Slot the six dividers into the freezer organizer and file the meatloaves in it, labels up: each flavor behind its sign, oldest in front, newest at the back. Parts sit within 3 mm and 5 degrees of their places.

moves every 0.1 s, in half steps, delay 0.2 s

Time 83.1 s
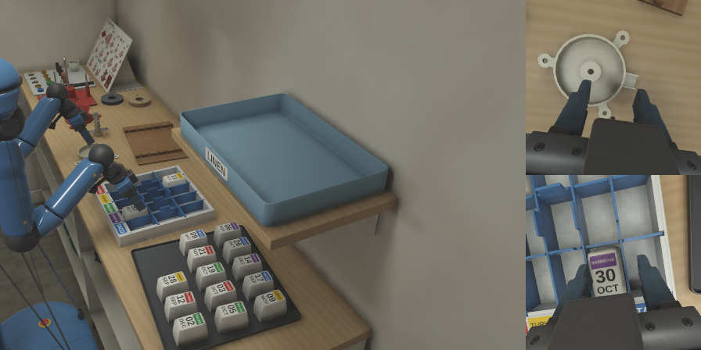C533 R413763605538590522550500413059e343748540 L345761706534592519550500414055e291748635

R551504402
R552504403498504499500
R552504403
R552504403
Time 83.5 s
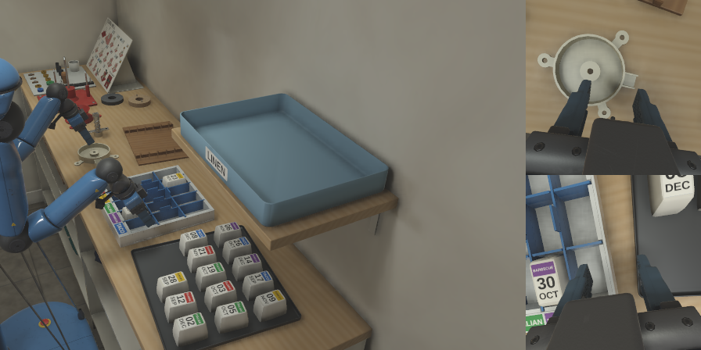C533 R426762581538590523549501413059e339748540 L345761705534592519550500414055e291748635

R553504401497502501500
R552504400
R551504402500502500500
R552504403500504500500
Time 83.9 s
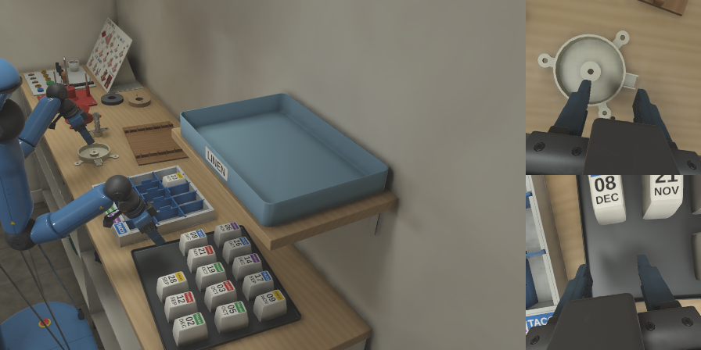C533 R437763560538590521548500412059e345748543 L345761706534592519550500414055e291748635

R552502403
R548502410
R541502422498502499500
R528502447
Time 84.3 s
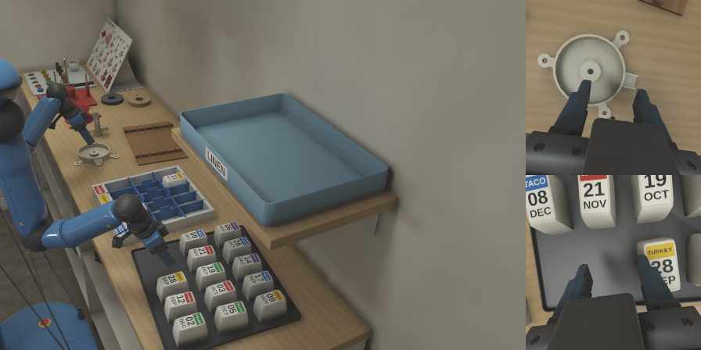C533 R448764538538590521546501411059e356748541 L345761706534592519550500414055e291748635

R511500478
hold
R499498502
hold
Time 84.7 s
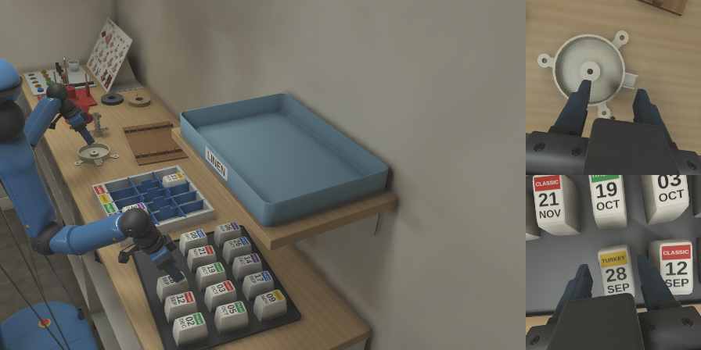C533 R455764526539590520546501411059e364747537 L345761705534592519550500414055e291748635

R500508500500502500497
R500522500
R500532500
R500536500500500500497
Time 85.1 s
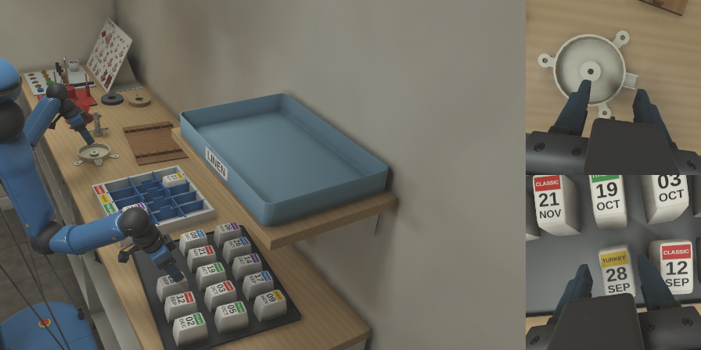C533 R455764526539590520545500411059e363747537 L345761706534592519550500414055e291748635

R500526500
R497512501500500500497
hold
R500498500500500500497
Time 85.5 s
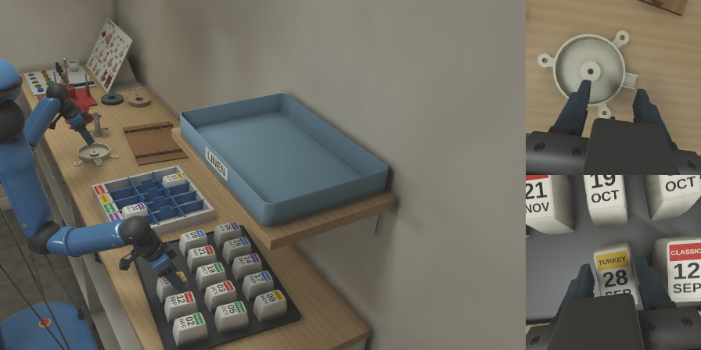C533 R455772526539590520545500411053e361747538 L345761706534592519550500414055e291748635

hold
R500500500500500500497
R500500500
hold
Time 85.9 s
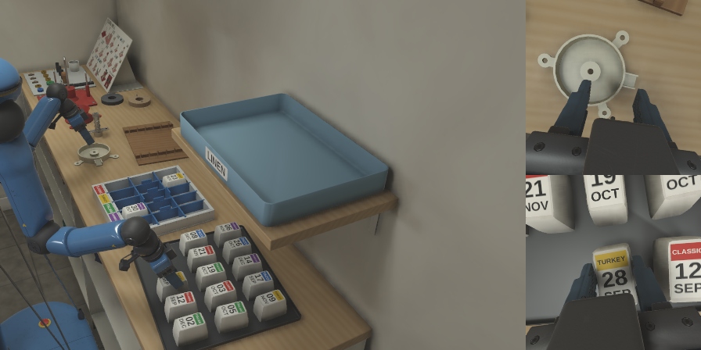C533 R454772526539590520545500411047e360747538 L345761706534592519550500414055e291748635

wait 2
R500470500
R500440500
R499416506
R490412517
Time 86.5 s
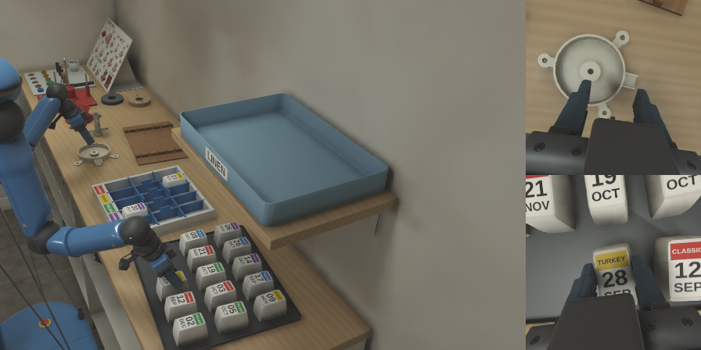C533 R454770527539590520545500411046e361747538 L345761705534592519550500414055e291749635

R474438547
R459472575
R452492590500498500500
R450498594
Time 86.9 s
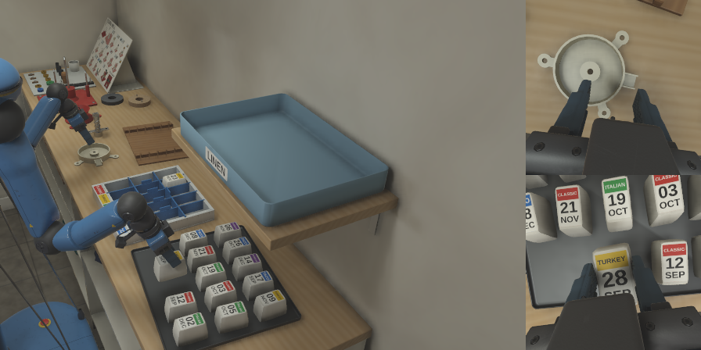C533 R453754529539590520545500410046e365746537 L345761705534592519550500414055e291748635

R449502591
R450502589500498500500
R452500590
R451500592
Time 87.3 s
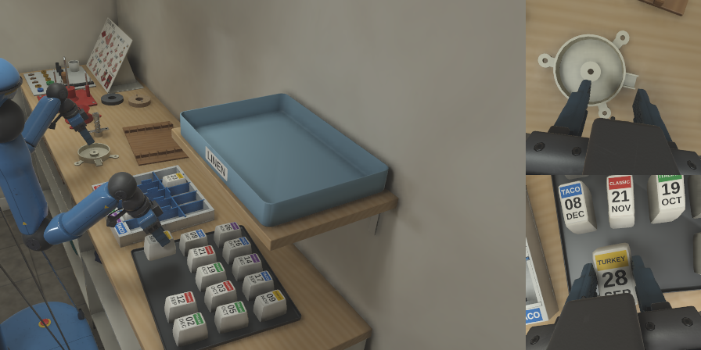C533 R441753552539590519545500411046e354748543 L345761706534592519550500414055e291748635

R451502592502498501500
R451502592
R451500592
R451500592501496498500
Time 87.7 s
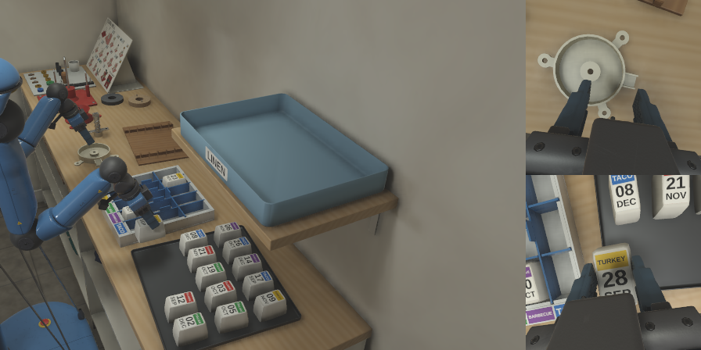C533 R431753569539590519546499411046e346748543 L345761705534592519550500414055e291748635

R452500590
R451502592502498501500
R451502592
R451500592502498501500
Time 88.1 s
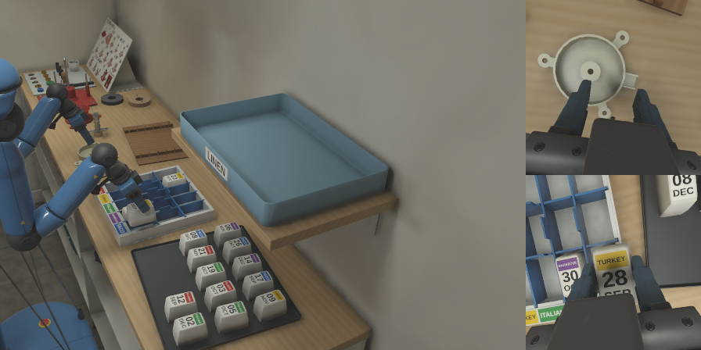C533 R419754592539590520548499412046e345748542 L345761706534592519550500414055e291748635

R451500592
R453500593500498500500
R451502592
R452500590502498501500
